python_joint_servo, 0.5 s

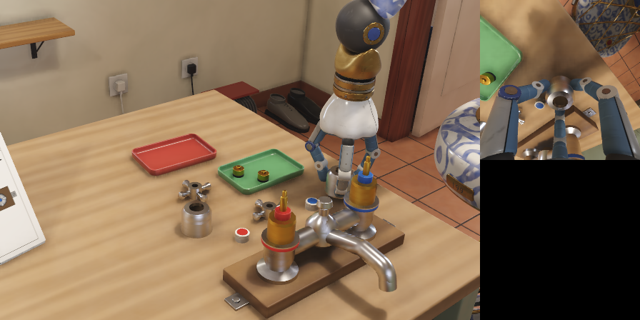R joints 4 23 -4 129 4 28 -127, 406 -46 30, 0 0 -100, -43 90 0, 38, tips 0 -26 146, 23 13 146, -24 13 146. Torso joints 492. Camera 970 632 556, -42 -76 -50, -88 47 4
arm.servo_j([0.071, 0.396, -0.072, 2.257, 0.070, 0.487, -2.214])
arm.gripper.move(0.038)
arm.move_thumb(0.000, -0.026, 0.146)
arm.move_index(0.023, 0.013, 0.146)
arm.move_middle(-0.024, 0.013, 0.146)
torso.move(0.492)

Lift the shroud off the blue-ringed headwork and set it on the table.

arm.servo_j([0.072, 0.420, -0.068, 2.261, 0.071, 0.454, -2.211])
arm.gripper.move(0.023)
arm.move_thumb(0.000, -0.014, 0.141)
arm.move_index(0.006, 0.004, 0.138)
arm.move_middle(-0.007, 0.004, 0.139)
